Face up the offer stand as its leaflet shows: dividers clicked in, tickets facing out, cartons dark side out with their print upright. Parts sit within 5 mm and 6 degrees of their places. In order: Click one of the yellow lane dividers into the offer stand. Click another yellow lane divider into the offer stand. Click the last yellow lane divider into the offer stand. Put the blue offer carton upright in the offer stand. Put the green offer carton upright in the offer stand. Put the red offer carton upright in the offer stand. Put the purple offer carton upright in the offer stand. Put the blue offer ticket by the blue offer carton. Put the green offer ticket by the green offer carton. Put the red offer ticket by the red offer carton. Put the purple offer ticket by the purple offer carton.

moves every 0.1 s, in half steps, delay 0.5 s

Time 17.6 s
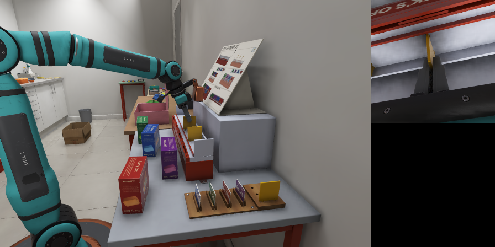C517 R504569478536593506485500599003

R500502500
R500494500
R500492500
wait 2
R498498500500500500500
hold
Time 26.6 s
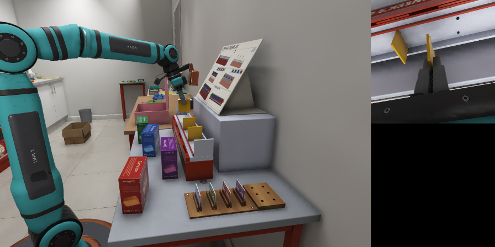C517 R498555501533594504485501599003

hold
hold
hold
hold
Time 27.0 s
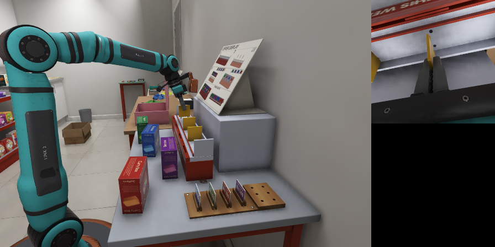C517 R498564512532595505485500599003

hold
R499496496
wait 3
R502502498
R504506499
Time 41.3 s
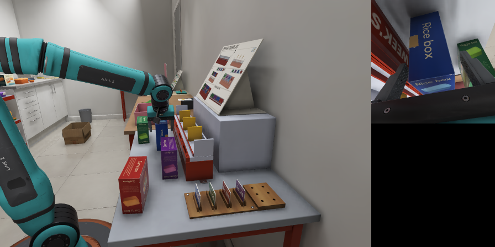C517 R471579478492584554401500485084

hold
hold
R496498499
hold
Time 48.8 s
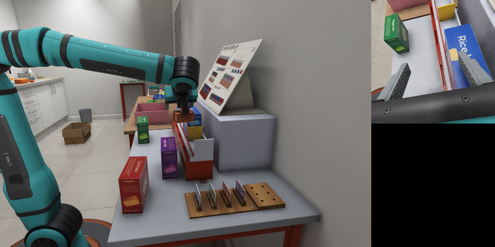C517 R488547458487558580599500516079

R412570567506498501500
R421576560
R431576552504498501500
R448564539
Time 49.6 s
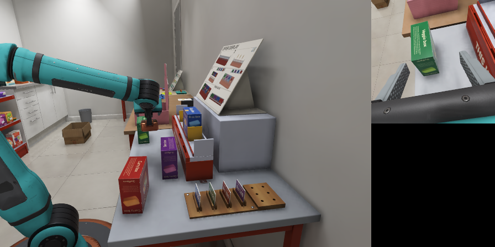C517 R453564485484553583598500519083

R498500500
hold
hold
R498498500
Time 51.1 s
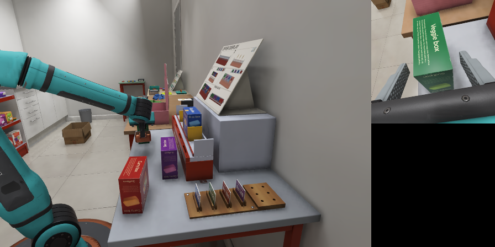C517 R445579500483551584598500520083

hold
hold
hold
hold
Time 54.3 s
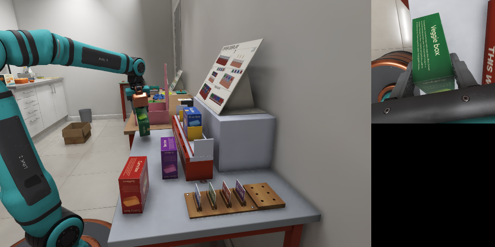C517 R442566510503599517595492530053

R492542508462498493500
R496534500480498496500
R497522497
hold
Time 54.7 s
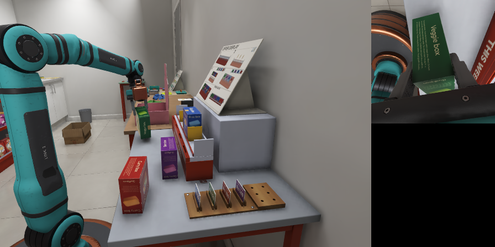C517 R441571515517593469592496538053

R498502499499500502523
hold
R498498499500500500500
hold
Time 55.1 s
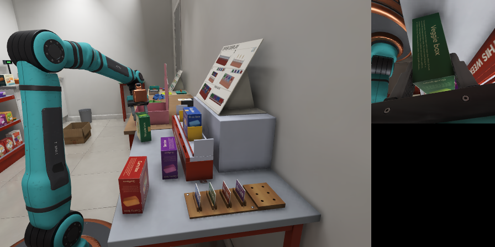C517 R440578516521586453592500540053

R498498495504500502500
R500496489522500509500
R506494481542500518505
R507492475558500523500
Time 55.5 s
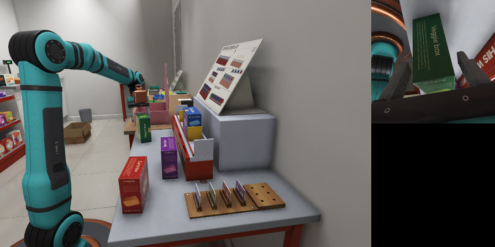C517 R440578516520586453592500540076

R507492473561500524500
R508494475562500527500
R508494477564500528503
R508496475565500526500
R509496475565500526500
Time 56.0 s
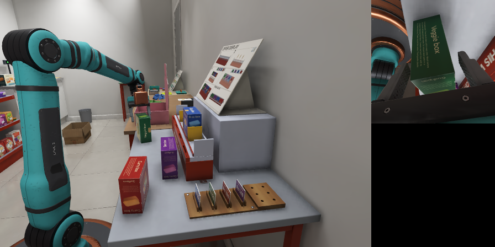C517 R441578515515592463592501540081

R509500474563500525500
R509502475562500527500
R509502475560502527500
R509502475556502522500
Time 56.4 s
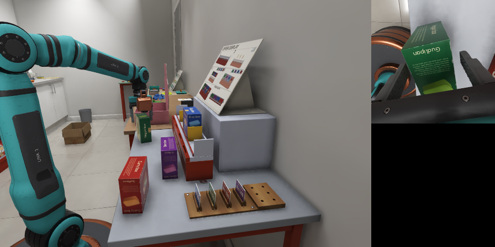C517 R443578510496600506592501540084

R509502480543502517500
R504500486528500510500
hold
hold
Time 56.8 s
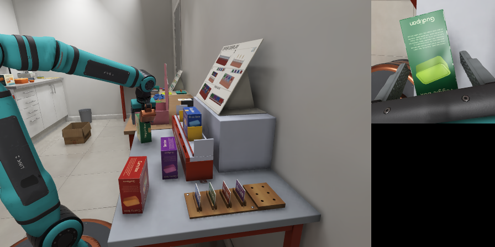C517 R445578506480588544592501540084

hold
R498500499500500500462
hold
hold
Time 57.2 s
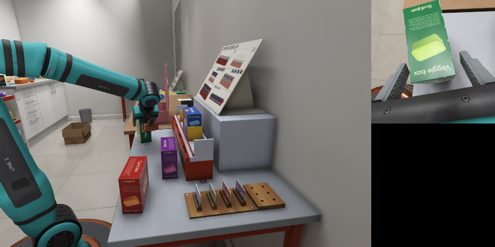C517 R446579502472571564592500540084

hold
R500492500
R502468501502494494500
R508440501506486485500
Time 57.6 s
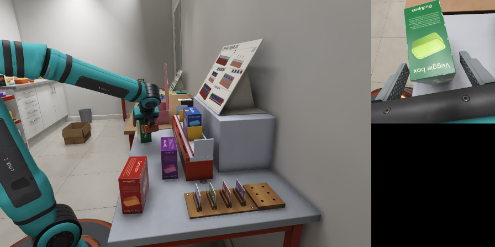C517 R446579502472571565592500540063

R519430506514468464490
R532438513521450448500
R539450517526438436500
R544456517528436434500
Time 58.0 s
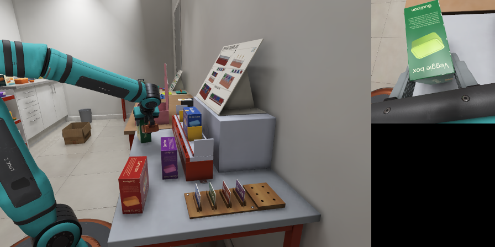C517 R447577503472571565591499541053

R541456517527436431500
R542456516526436430500
R543456516524434430500
R544458516523434429500
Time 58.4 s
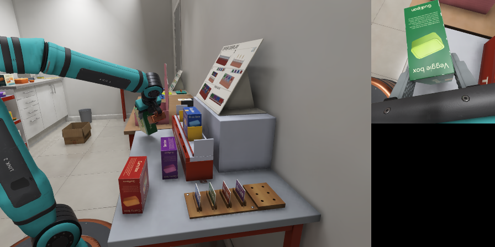C517 R452566504474572565572470562053

R544458516523434429500
R543456517522434430500
R546456518522434430500
R546456519520434429500
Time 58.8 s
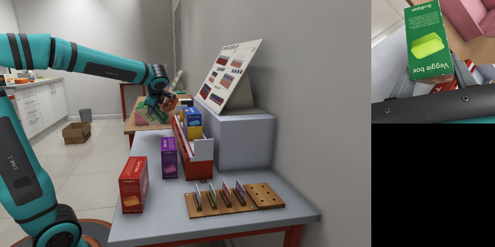C517 R459560507478571566529440575053

R548456519519434429500
R548454519518434428500
R553456519518434429500
R554454520516434428500
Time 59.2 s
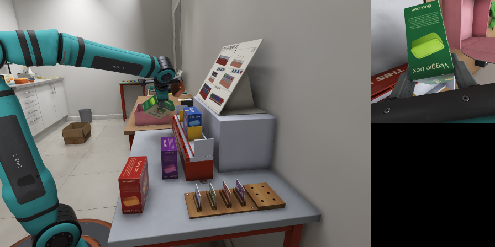C517 R469551511482572567461432562053

R560456523515436428500
R565460525514440432500
R570480527511456451500
R569500526507474472500
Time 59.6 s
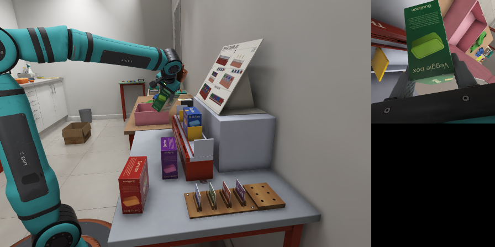C517 R478544515486571568414456527053

R548518519
R523522507
R502514498
hold
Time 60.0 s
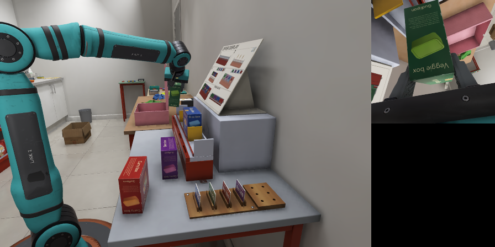C517 R488537519489571569401492492053

hold
hold
R498506500
R498518500
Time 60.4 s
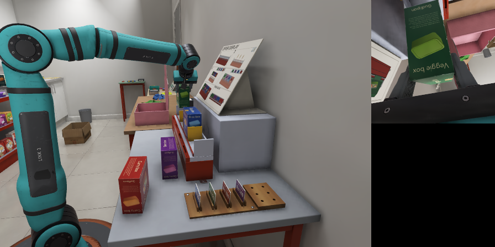C517 R497541522489571570401500485053

R498532500
R498542498
R498548498
R498550498
R500544498
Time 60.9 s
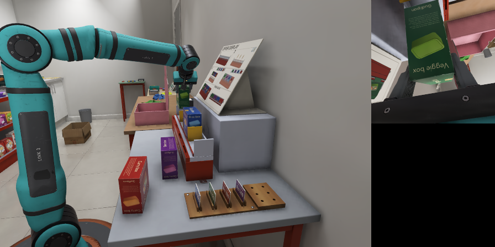C517 R497542522489571570401500485053

R500538498
R500526498
R498516498
R498506498
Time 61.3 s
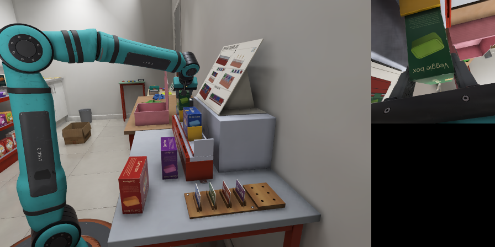C517 R497551522489571570401500485053

R498500498
hold
hold
hold
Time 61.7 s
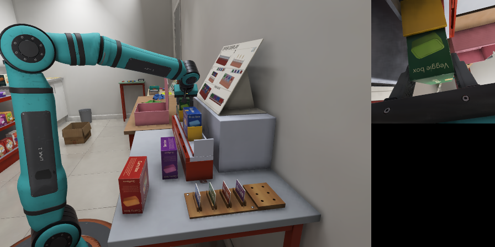C517 R497557523489571570401500485053

hold
hold
hold
R498494498
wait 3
R498498498500500500523
hold
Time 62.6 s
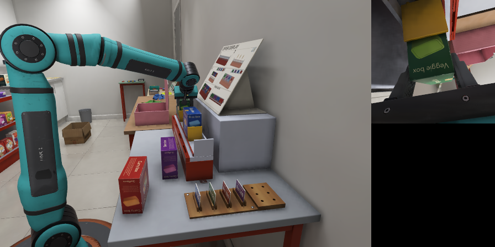C517 R497559522489571570401500485053

hold
hold
R497492493
R500472474
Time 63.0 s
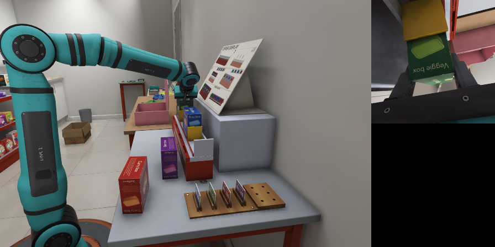C517 R497558522489571570401500485055

R504448448500502500500
R502432419499508506500
R496430400498518516500
R485442383498534532500
R475458371495550548500
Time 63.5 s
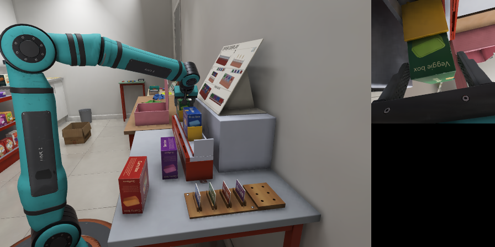C517 R497558522489571570401499485076

R466470362496560558500
R464478361495562562503
R463486360495564563500
R463496359494564564500
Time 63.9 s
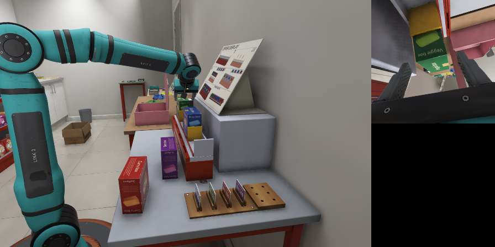C517 R498548510490571570401496490076

R462506358495562564500
R462516359494562565500
R465524362495562564500
R463530363495560565500
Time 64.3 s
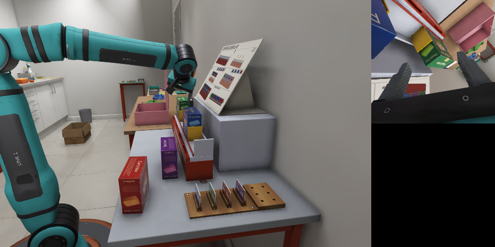C517 R492541482491569572413459528079

R465536364495558564500
R465542367496558564503
R465546368496558565500
R465546366496558564500
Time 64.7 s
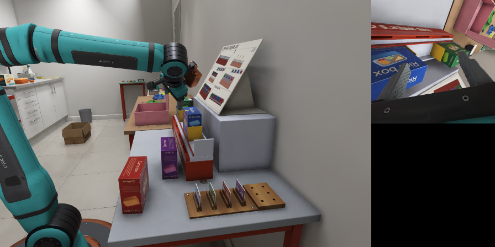C517 R487542460492567574447435554079

R464544367495556564500
R464544365497556564504
R464546365498556566500
R466546365499556566500
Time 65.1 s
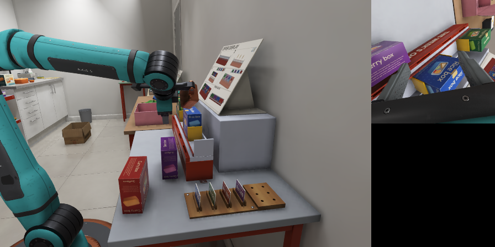C517 R480548435494566575500425566079

R464544366497554567500
R464546368499554567500
R465544371498552565500
R469540381498548561500
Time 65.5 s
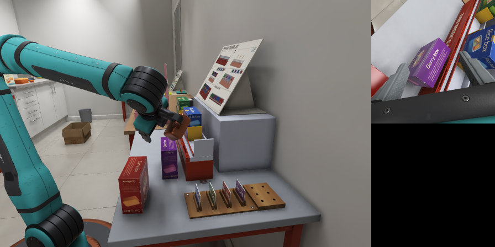C517 R473558407496564577558438554083

R475532406499536547500
R482522432499524534500
R489512465498512520500
R495504486
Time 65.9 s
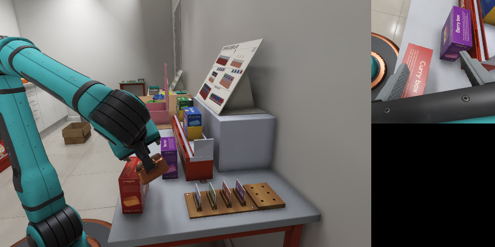C517 R468565386497562578589466530083

hold
R498500500500500500500
hold
R498502504
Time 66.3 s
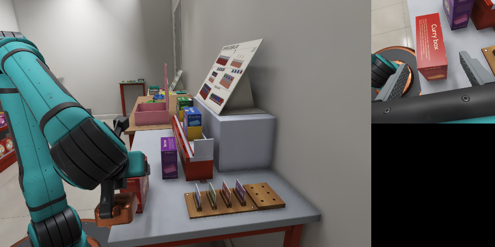C517 R464571367498561579600496506083

R497516524
R496532546
R496538554
R496536550
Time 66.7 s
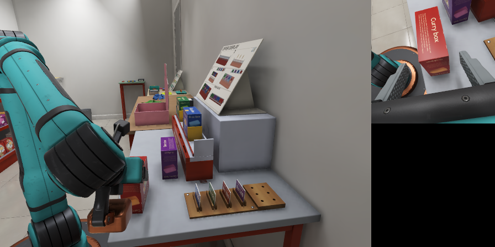C517 R463572365497561579600500504083

R499524534
R497514522
R498504510
hold
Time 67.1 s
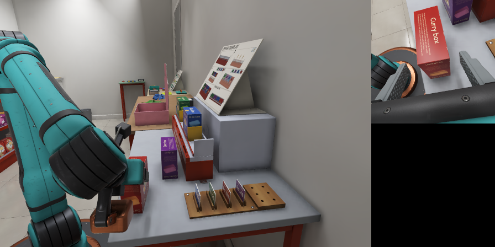C517 R463576370497561579600500504083

hold
R498498500500502500463
hold
hold
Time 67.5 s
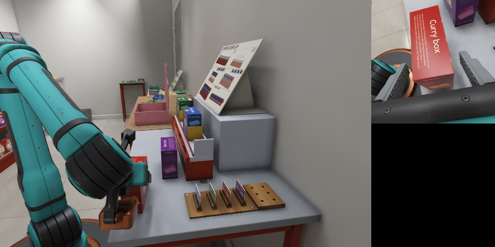C517 R463580376497561579600500504083

hold
hold
hold
hold
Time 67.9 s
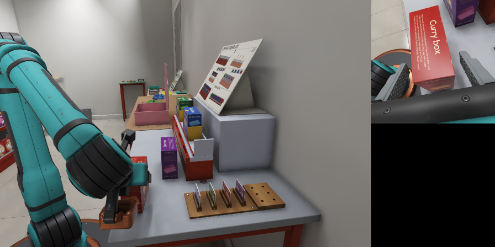C517 R463580377498561579600500503062

R498500500500500498490
hold
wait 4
R498476504494494488500
R498456504487488474500
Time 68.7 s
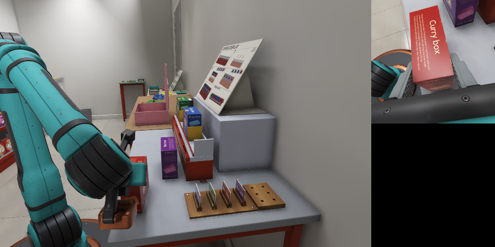C517 R463580376498561579600500503053

R498446508478478453500
R497454510470472438500
R497464512465464430500
R496468511461462429500
R497474512458458431500
R498478512456458435500
